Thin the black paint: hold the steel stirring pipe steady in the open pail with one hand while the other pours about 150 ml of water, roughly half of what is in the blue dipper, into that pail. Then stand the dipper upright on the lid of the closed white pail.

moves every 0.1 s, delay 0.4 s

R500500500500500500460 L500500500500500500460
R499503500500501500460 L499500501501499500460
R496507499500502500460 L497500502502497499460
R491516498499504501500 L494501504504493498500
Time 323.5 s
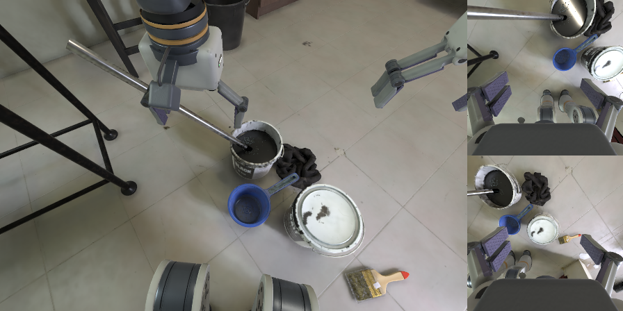C563 R582561306500600500599500484120e618514250 L489567302500600500599500484120e422511297

R486525498499507501500 L491501506506489497500
R482534497498510501460 L488501509508486497460
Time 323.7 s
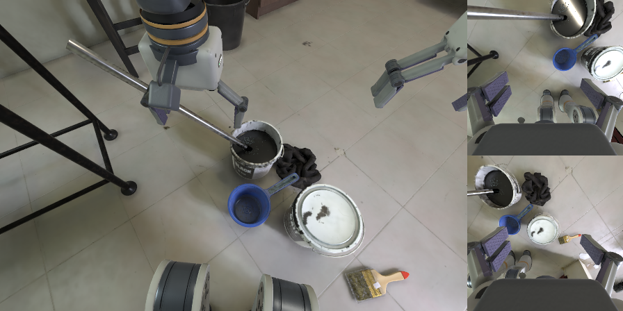C563 R582561306500600500599500484120e618514250 L489567302500600500599500485120e422511297

R479539497498511501461 L486501510509484496472
R478541496498511502500e495517510 L486501510509484496500
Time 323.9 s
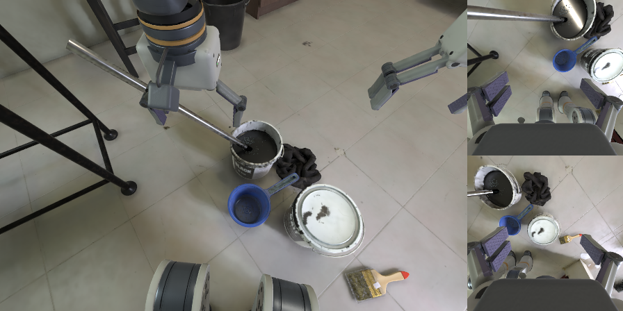C563 R581564306500600500598500481114e618515250 L488567302501600503599499489107e420511296

R478542496499512502500e495519509 L486501509509484496500
R478542496499512502500e494519509 L486501510509484497500
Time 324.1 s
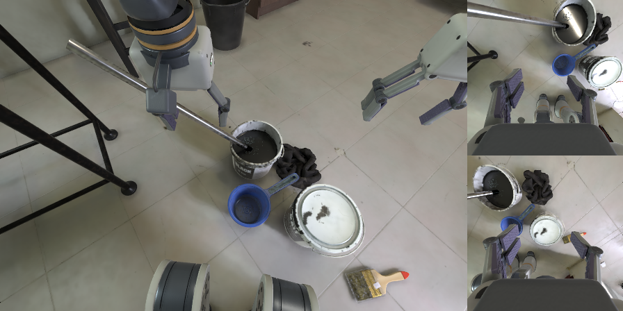C563 R577571305499600498597500475080e617517251 L486567304503600508600497498080e417510295

R477542496498512502500e492518511 L485501510509483497500
R477542496498512502500e491519511 L486502511509483496500
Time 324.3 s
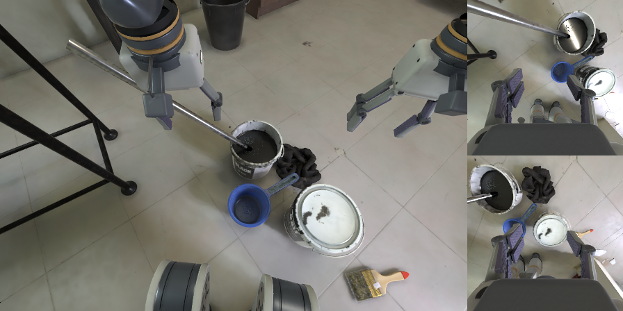C563 R573579304498600497594500467080e616520254 L483568306505599515599494509071e413510293

R478542496498512502500e490520511 L486503511509484496500
R478542496499512502500e490521509 L486503511510484496500
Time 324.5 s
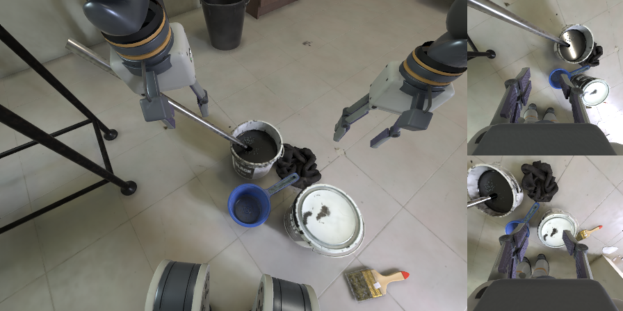C563 R564580305497600496591501459054e610517257 L476560310505597522597490520054e405503292

R479542497499512502500e489522509 L487504510510484497500
R479542496499513502500e487523509 L487504511509484497500
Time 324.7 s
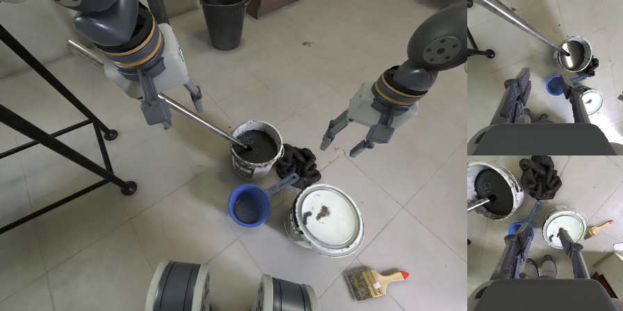C563 R564596303496600494587501452054e612528258 L477568310505596529594486531054e407511290

R479542496499513502500e486524508 L487505512509484496500
R479542496498513502500e485525507 L488506512509483496500
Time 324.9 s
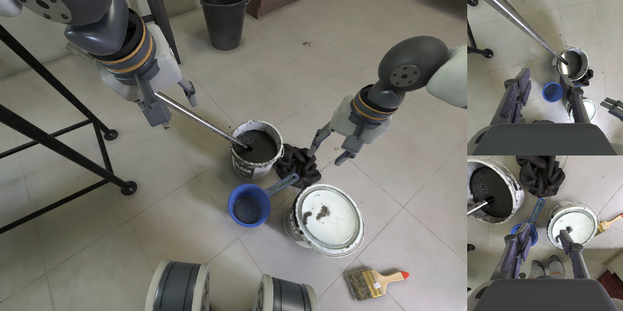C563 R559605302494600493583501444054e610532261 L474569313504593535590481540054e405512288

R480543497498513502500e484526506 L488507512509483496500
R481543497499514502500e484526504 L488509512509484497500
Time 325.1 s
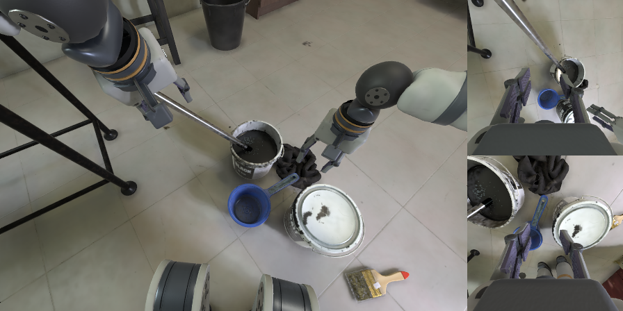C563 R555613301492599493578501437054e607537263 L472570315502591542584476548054e403513287

R482542497499514502500e484526502 L489510513510484497500
R485539497499513502500 L491512513509485497500
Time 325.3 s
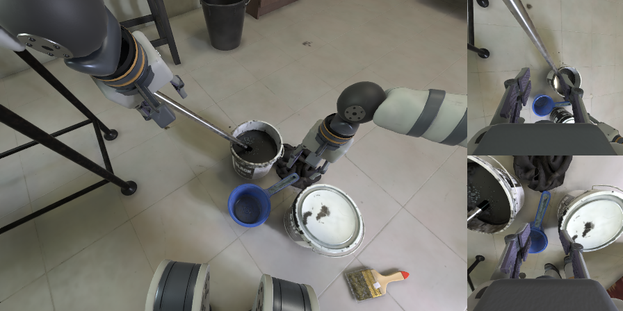C563 R551622300491599492572501430054e604542264 L469571317499588547577470556054e402515287

R489532497499511501500 L494512513508487497500
R494523498499509501500 L496510510506490498500
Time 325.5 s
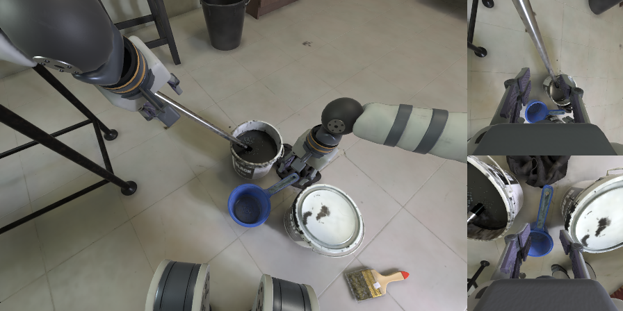C563 R547631300489599491565501424054e601547265 L467572320496585552570465563054e402516287

R497515499500506501500 L498508507504493498500
R499508500500503501500 L499505504502496499500
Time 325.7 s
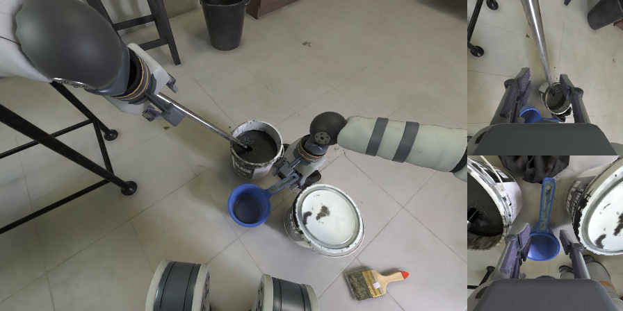C562 R540638300487599490560500420054e595551269 L461574321490582557559459569054e400518284

hold
hold
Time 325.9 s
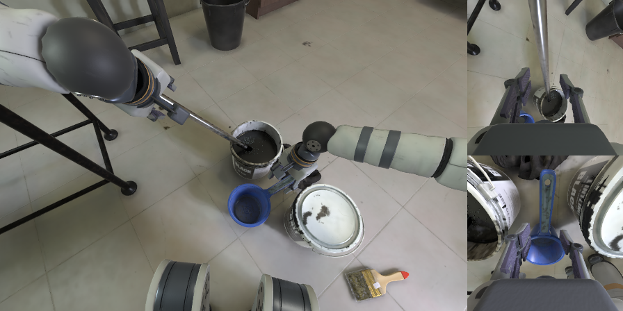C562 R538643299486599490555499416054e593554269 L460576323487579560553455572054e401519286

hold
hold
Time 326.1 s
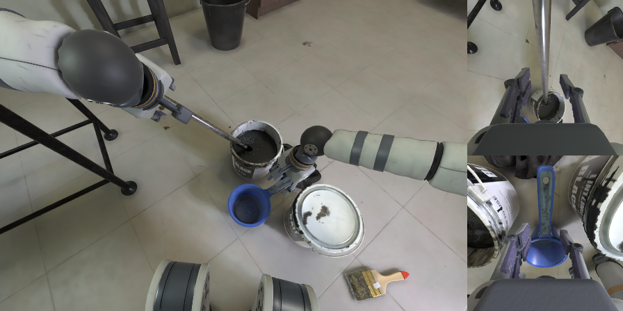C562 R538645299485598491553500415054e592555268 L459578324485578561551453573054e401520286

R499503500 L499503502
R499507500 L498507506
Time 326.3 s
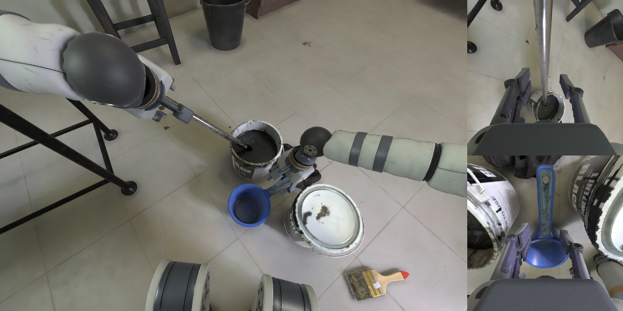C562 R538645299485598490552500415054e592555268 L459578324485578561550453573054e402520286

R498515499501501499500 L497514511
R498521498 L497519515
R496526497 L496523517
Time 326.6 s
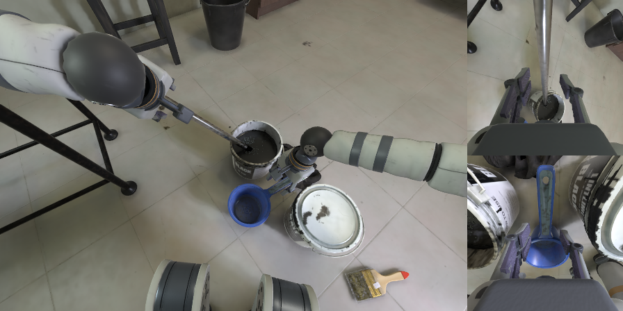C562 R538646299485598491552500415054e592555268 L459578325485578561551453573054e401520286

R496526498e488517497 L496522518e499514500
R496522498 L497520515
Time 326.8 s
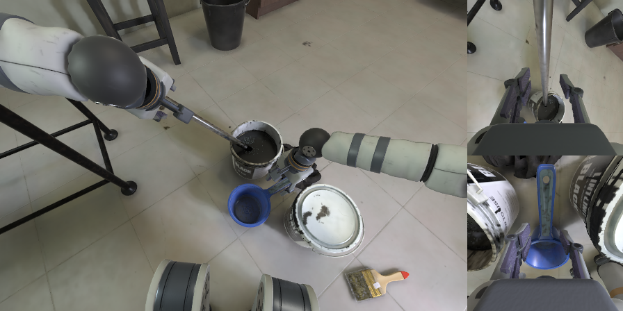C562 R538648299485598491552500415054e591557268 L459580327485578561550453573054e401522286

R498517499 L497516513
R498512499 L498511509
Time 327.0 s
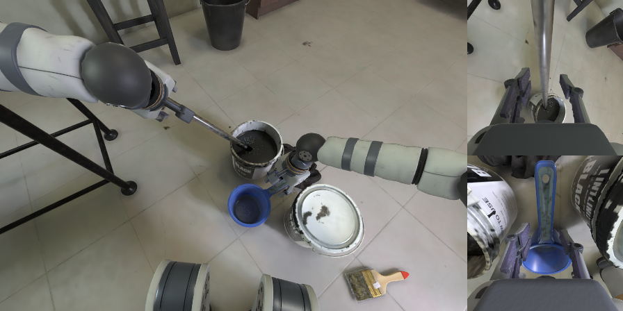C562 R537653299486599491552500414054e589559268 L458585330485578560550453573054e402523286

R499508499 L499507505
L500504502
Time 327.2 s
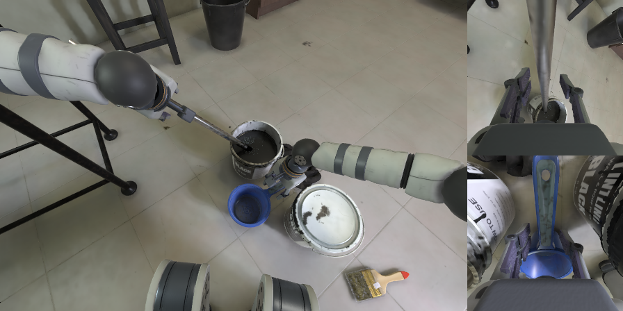C563 R540659297485599491549500413054e589563265 L462590335487578561553454571054e405527290

hold
hold
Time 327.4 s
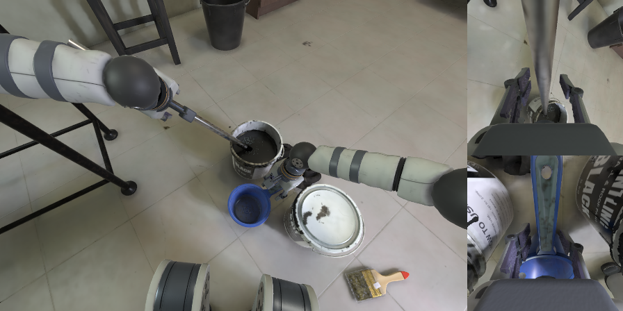C563 R539661297485599492549500413054e587565265 L461592337487578561553453571054e405528290

R500500500500500500460 L500499500500500500460
R500500500500500500460 L500499500500500500460
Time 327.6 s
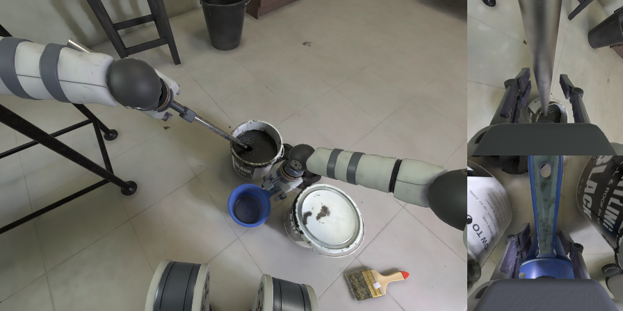C563 R539662297485599492549500413054e587565265 L461593338487578561553453571054e405528290

R500500500500500500460 L500500500500500500460
hold
L500500500500500500460
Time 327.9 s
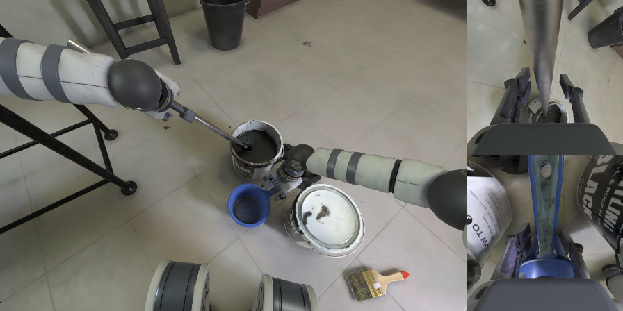C563 R539662297485599492549500413054e587565265 L461593338487578561553453571054e405528290

R500500500500500500460 L500500500500500500467
R500500500500500500472
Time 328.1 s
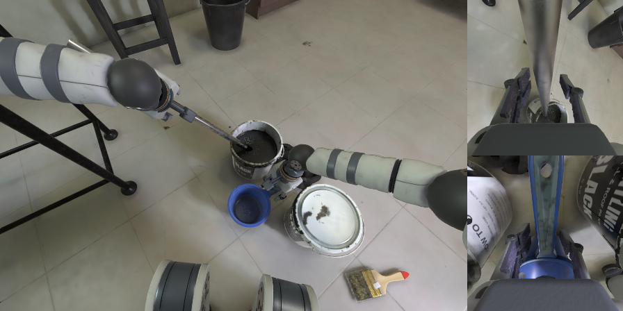C563 R539662297485599492549500413054e587565265 L461593338487578561553453571051e405528290

hold
hold
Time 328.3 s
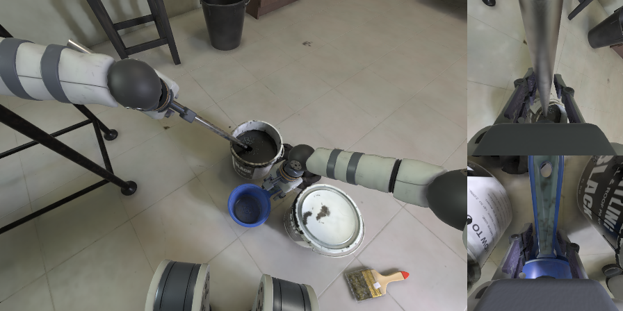C563 R539662297485599492549500413027e587565265 L461593338487578561553453571020e405528290

R500496500
R500491500
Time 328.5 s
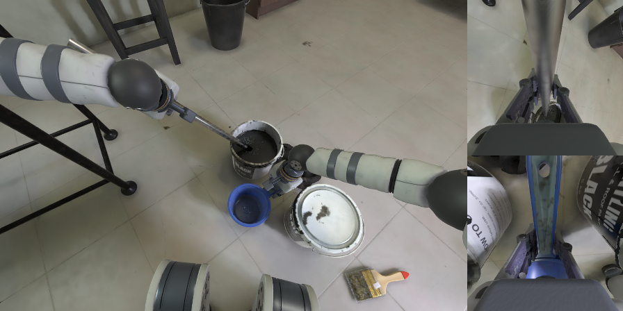C563 R539662297485599492549500413027e587565265 L461593338487578561553453571020e405528290

R500482501
R500473500
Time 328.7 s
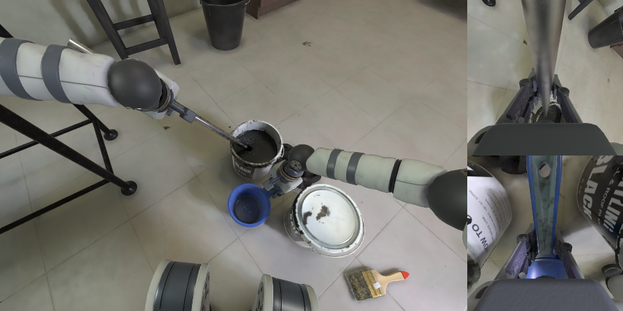C563 R539662297485599492549500413027e587565265 L461593338487578561553453571020e405528290

R500461500e517482501
R499455501
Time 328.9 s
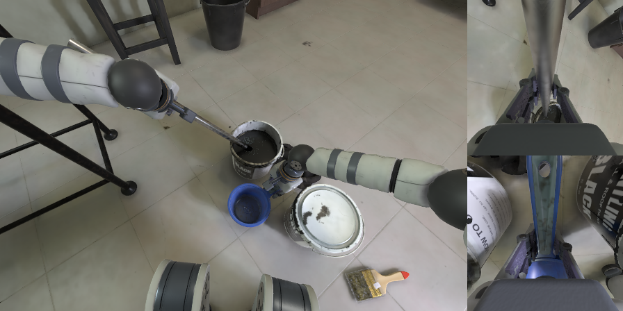C563 R539661297487599493549500413027e587564265 L461593338487578561553453571020e405528290

R500451504
R501451506
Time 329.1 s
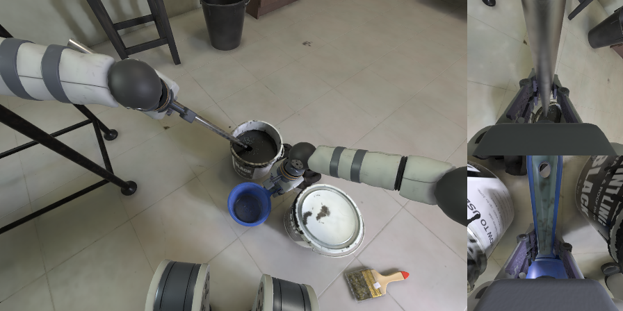C563 R539656297487599493549500413027e590561266 L461593338487578561553453571020e405528290

R502451510e512477503
R503452514499501501500
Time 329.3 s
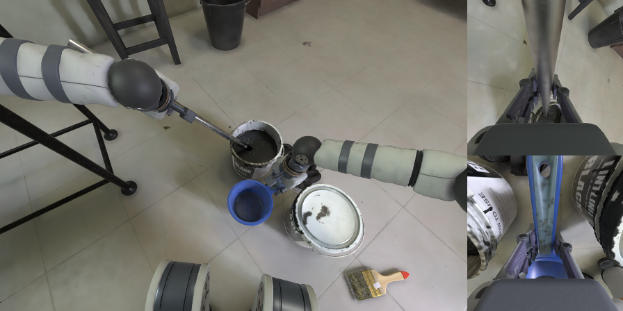C563 R539648297486599493549500413027e593557266 L461593338487578561553453571020e405528290

R504456519499502501500
R504460521
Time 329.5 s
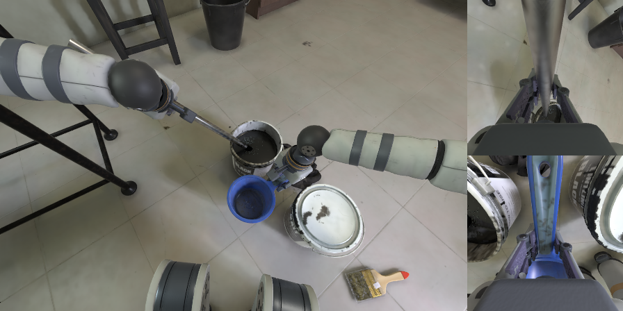C563 R540638299486599493549500413027e596552267 L461593338487578561553453571020e405528290

R504467521
R504475518500501501500
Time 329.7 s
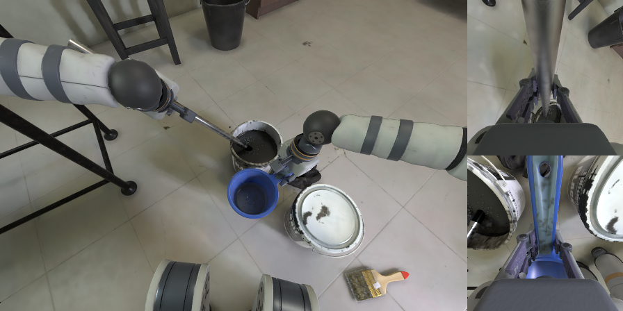C563 R540628301486599492549500413027e598547267 L461593338487578561553453571020e405529290

R503484513
R501490508500501501500
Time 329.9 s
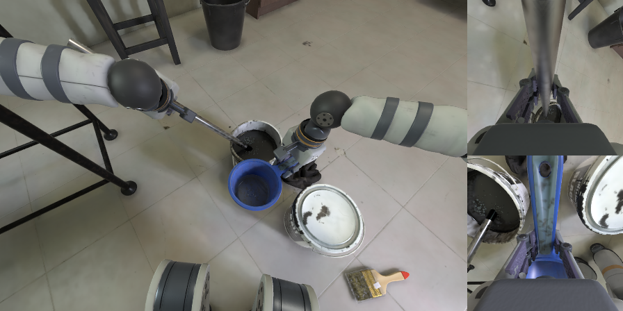C563 R541620305486599492548500412027e599543269 L461593338487578561553453571020e405528290

R500495504
R500497502
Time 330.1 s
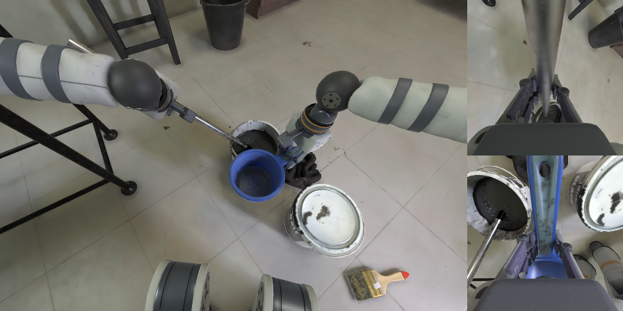C563 R542615309486599492548500412027e598540270 L461593338487578561553453571020e405528290

hold
hold
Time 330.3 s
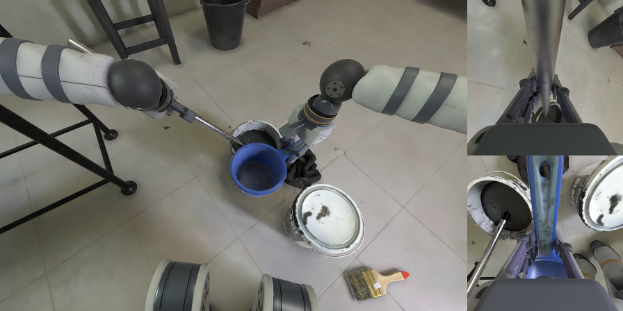C563 R542613311486599492547500412027e598539270 L461593338487578561553453571020e405528290

hold
R501499503500500502500e501505498
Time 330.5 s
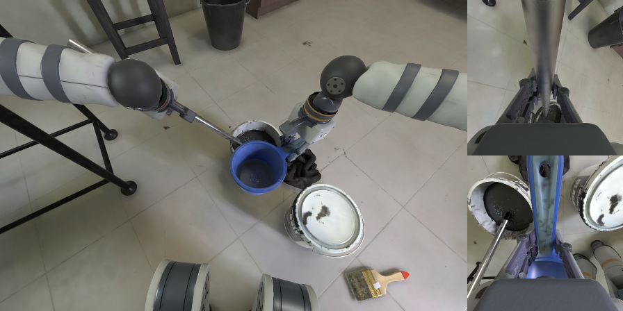C563 R542613311486599493547500412027e598539271 L461593338487578561553453571020e405528290

R502498509501501503500
R504497518504501504500
